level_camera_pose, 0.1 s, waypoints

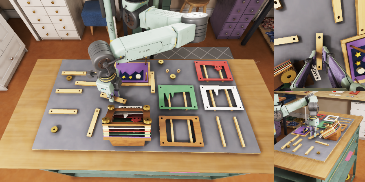R -114 604 350, -1 100 0, 32 0 95, 17. Base. Camera 1508, -2 85 53, 100 2 0
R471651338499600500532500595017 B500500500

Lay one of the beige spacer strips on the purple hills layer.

R472642340500600500553500585012
